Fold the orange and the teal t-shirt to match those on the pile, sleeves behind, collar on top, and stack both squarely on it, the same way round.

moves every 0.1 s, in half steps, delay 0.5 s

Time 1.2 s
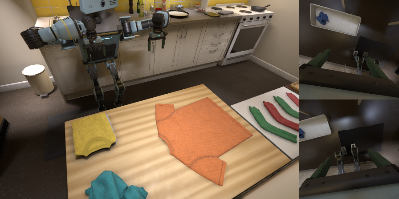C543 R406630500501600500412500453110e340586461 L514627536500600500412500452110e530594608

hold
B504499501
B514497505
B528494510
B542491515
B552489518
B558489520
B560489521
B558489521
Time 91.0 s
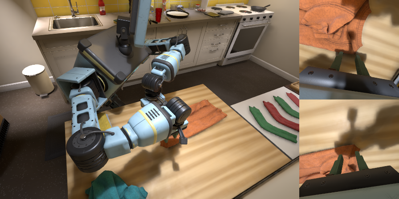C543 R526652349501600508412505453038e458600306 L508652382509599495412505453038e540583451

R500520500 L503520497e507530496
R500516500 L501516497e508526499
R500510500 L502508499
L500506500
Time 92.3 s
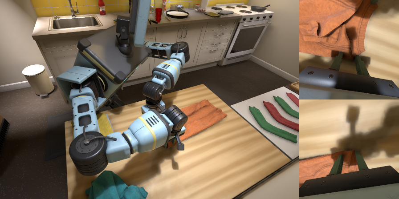C543 R526663349502600507412505453032e458605306 L509662381508600496412505453033e542592448

R499504498499500503495 L498508501499500503493
hold
R497504499501500502494 L497508499501502502494
R497504499501500502494 L497508499501502502494
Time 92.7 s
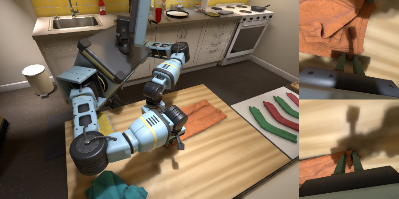C543 R527663349502600506412505453021e458605306 L509662380508600496412505453021e542592448

R499506498499500503500 L500508500499500503500
L500508500
R499506498499500503500
hold
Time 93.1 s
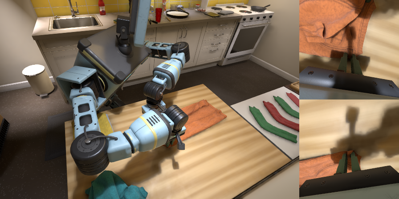C543 R527663349502600506412504453013e459605306 L509662380507600495412504452013e543593449

hold
hold
R495502497499500504500 L495504497499500503500
R492496494498500507500 L490500495497502505500
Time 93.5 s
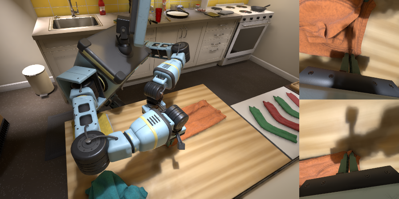C543 R527663349501600505412503453005e459605306 L509662380506600495412503453005e543593449

R489492493496500508500 L487494493496502508500
R485488492496498508500 L487490493494500508500
R483486493496498508500 L483486493494500508500
R482484491495500510500 L481484491494502508500
R480484490493500511500 L480484490493502511500
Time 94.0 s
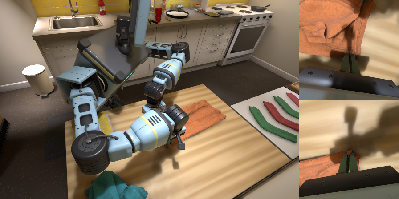C543 R526663348499600505412501453005e460604306 L508662380505600494412502453005e543593449

R479484488493498511500 L479486488492500513500
R475486487493498513500 L477486486492500513500
R474486485494500514500 L472486486492502513500
R472486484492500515500e497482503 L470484484492502513500
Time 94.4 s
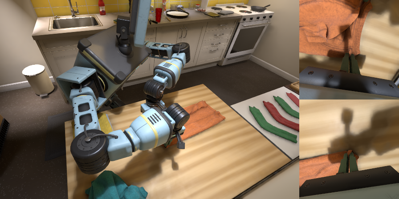C543 R523660347493600502412495452005e459603306 L505659379500600490412495453005e544594450

R472484484492498515500e499482503 L470486484492502513500e501506497
R470484484492498515500 L469486482492502513500
R469486482492500515500 L469484482490502514500
R467488483490500516500e494484500 L467488483490502516500
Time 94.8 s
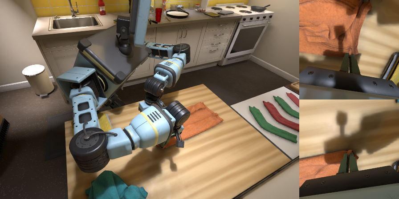C543 R518657344484599497414485452005e459601307 L501656376491598484412484455005e545595450

R467488483492498515500e492472502 L467488483490502516500
R467488483492498515500e492474502 L467490481492502515500
R467492483492500515500e494484502 L467492483492502513500
R469492482492500515500e495480504 L469490482492502513500
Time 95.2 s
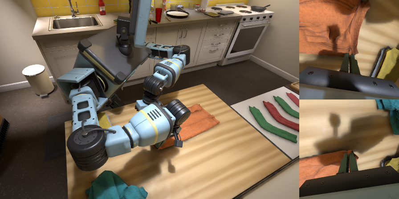C543 R512654341474596492416473453005e459598307 L494653372481596478414473457005e545597450

R470492484492498515500e494484502 L470492484492502513500
R472492486493498513500e494490500 L472494486492502513500
R474496485493500511500 L472494486493502513500
R477498486495500510500 L475496487495500510500
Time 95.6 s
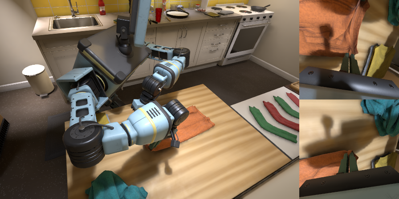C543 R505651337464592486420461454005e457594307 L487651368470591473417461461005e544600449

R482496489497500509500 L480498490494500508500
R489496493497500505500 L490498495
hold
hold
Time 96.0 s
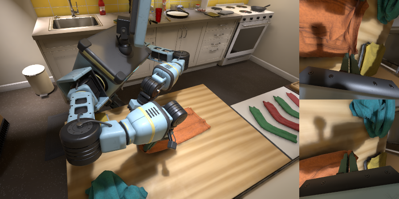C543 R498649334455587481425451456005e456591307 L481649365461586468420451465005e544604448

L500500500
hold
hold
hold
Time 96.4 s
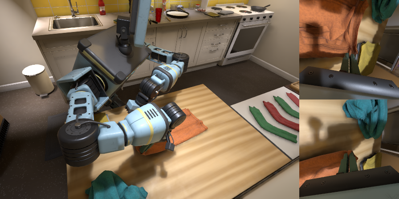C543 R495649331450584478427446458005e455591307 L477649363457584465422447466005e543606446

R508496506 L508496506
R518492511 L518492509502500499500
R525490513499500498500 L525488513
R528488514501500496500 L528488514501500497500
R528486516 L530488516501500496500
R531486518501500496500 L533486517501500497500
R535486516501500496500 L536484520503500497500
R538484520501500496500e529484520 L538484520
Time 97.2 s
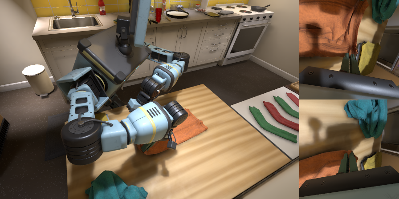C543 R498648333451584478427446458005e457590308 L480647365458584466422447466005e544606448

R538484521501500496500e529474524 L540484521503500495500
R540482521501500496500e528466529 L541482523503500495500
R543478522502500493500e527474527 L543480522503498495500
R545478523502500493500e529482526 L545478522503498495500
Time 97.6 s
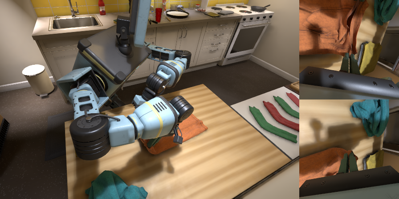C543 R504645336453586479425449457005e461589310 L487645368459585466421449465005e547605452

R547480523502500493500 L545480523505500494500
R547482523500500494500 L547482523505500494500e512482530
R548488525500500494500 L550488524503500495500e512486532
R550494526503500495500 L550494526503500495500e513492534
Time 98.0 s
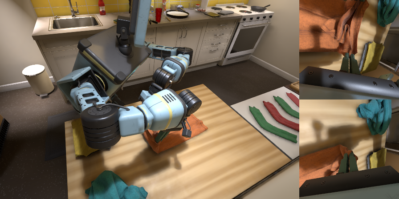C543 R512641341456587479424452457005e468584315 L495641373462587468420452465005e551602458

R553500527503500495500 L553500527503498495500
R553504527501500496500 L555504527
R553508527499500496500 L555508529503500497500
R553506527500500494500 L553506529503500495500
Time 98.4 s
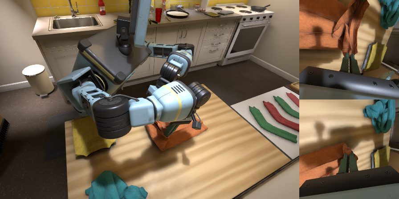C543 R522637346460590480421456457005e474581321 L505637378466589470418456463005e553599464

R553508527 L551508528
R550508526501500496500 L550510526501500496500
R548512525500500494500 L550512524503500495500
R545516523502500493500 L545514523505498494500
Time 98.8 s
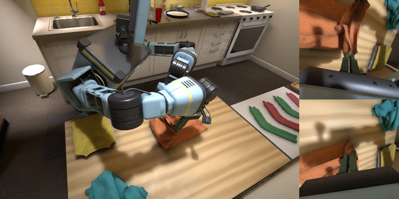C543 R534637352463591481420459456005e483581328 L517637384469590471417459461005e556599471

R543520524502500493500 L543518522505498494500
R543522522502498493500 L543522522503500495500e506504525
R540524521500498494500 L541524523503500495500e505506523
R538524520500500494500 L536524520e505508522
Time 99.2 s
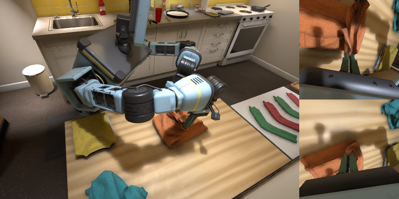C543 R545639358466592482419462456005e491583336 L528639390472592472416462461005e559601479

R535522516 L533524517501500497500
R530524514 L528524516501500497500
R527522512 L527522512
R523522512 L523522512
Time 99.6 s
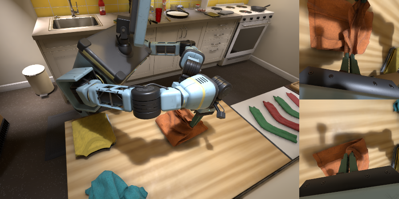C543 R554643363471594483417466455005e497587343 L537643395475593474415466460005e560602484

R520522510 L520522510
R519520509 L518520509
R518520509 L517518507
R514518506 L515518508
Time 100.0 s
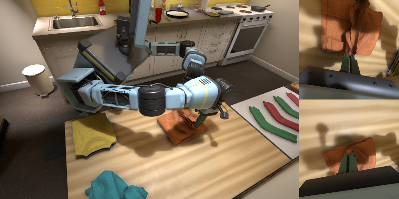C543 R561648366473595483416468455005e502592350 L544648398477594475414468459005e561604488

R512516505 L511518507
R509514503 L508514504
R506508505 L504508501
hold
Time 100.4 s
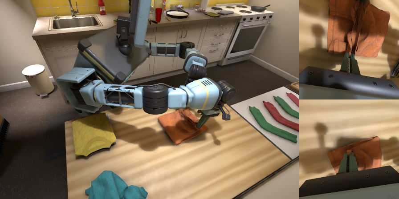C543 R565653368472595483417468455005e505596357 L548652400477594475414468459005e561607491

hold
hold
hold
hold
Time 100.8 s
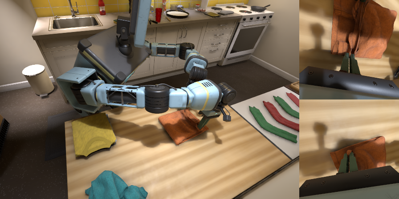C543 R567656370472595483417468455005e507599361 L550656402477594475414468459005e562609492

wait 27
R504506501 L505504503
R509510501 L509510503
R509510503 L510510505
R509506503500500500521 L508506504500500500521
R507502502 L505502503
R505502503501500497500 L505502503
R504500501 L505500503501500497500
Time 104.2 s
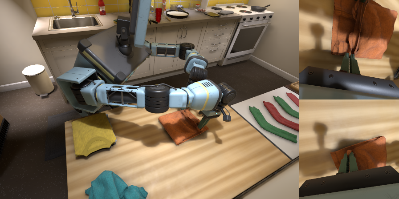C543 R568656370473595483416468455005e508600361 L551656402477594475414469459005e562609492

R504500501501500497500 L505500503
R508500506503500495500 L508500504503498495500
R513500507504500492500 L513502507504498492500
R518500509505500490500 L517500507505498490500
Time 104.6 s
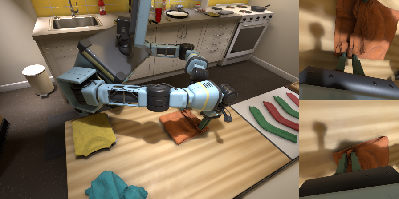C543 R570658371472595483417468455022e509602365 L552657402477594475414468459026e562610493

R520500510507500487500 L520502510507498487500
R521500512507500487500 L523502512508498485500e499478503
R523500512508500485500 L523500512508498487500
R523500514508500485500 L523498512507500487500
